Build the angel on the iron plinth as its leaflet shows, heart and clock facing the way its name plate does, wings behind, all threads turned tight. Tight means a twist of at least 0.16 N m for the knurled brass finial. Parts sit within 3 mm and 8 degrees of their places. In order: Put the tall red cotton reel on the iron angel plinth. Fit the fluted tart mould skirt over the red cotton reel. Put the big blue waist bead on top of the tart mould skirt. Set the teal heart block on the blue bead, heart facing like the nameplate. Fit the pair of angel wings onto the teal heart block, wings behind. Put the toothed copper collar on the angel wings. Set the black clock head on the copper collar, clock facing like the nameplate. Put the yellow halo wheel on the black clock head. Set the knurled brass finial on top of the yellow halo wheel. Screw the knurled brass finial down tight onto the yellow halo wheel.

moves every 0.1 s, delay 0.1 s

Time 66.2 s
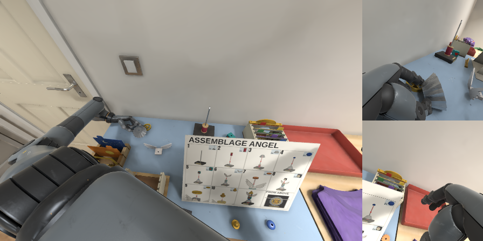C549 R610567272500600501549499587096t517487622i529606623m506607625r482607621e614556171 L432643355554558439422507438007t525450617i529397624m506456575r487460567e396586291 E529549

Lt502490494
Lt501491494
Lt501491495
Lt501495496
hold
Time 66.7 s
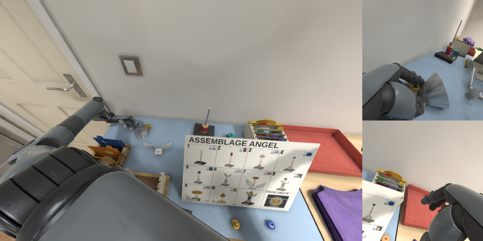C549 R610567272500600501549499587096t517487622i529606623m506607625r482607621e614556171 L432643355554558439422507438000t527435608i529397624m506456575r487460567e396586291 E529549

Lt500500499
Lt500500499
hold
Lt500499499
Lt500499499
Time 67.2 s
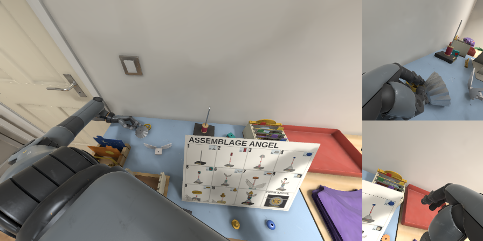C549 R610567272500600501549499587096t517487622i529606623m506607625r482607621e614556171 L432643355554558439422507438000t528432605i529397624m506456575r487460567e396586291 E529549

hold
L497497501
L494492502t500499499
L492488503
L492485503
L493482503
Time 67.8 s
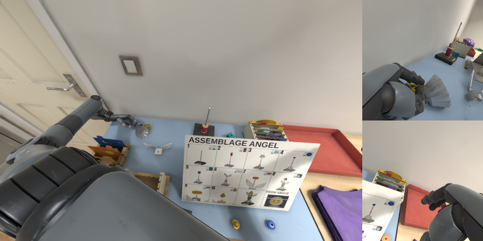C549 R610567272500600501549499587096t517487622i529606623m506607625r482607621e614556171 L430640356554558439422507438000t528431604i529397624m506456575r487460567e396585291 E529549

L494481503
L496482502
L498485501
L499491500
hold
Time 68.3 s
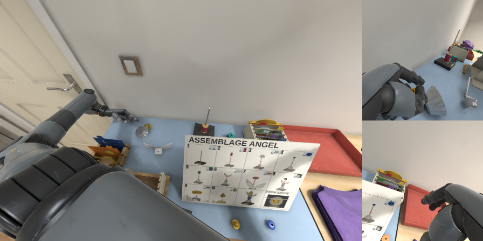C549 R610567272500600501549499587096t517487622i529606623m506607625r482607621e614556171 L427631357554558439422507438000t528431604i529397624m506456575r487460567e393581290 E529549

hold
hold
L501495498503502501500t489542520i500505501e496492499
L503490496506505503500i499511501e493487496
L505489494509509505500i499510500e493487495
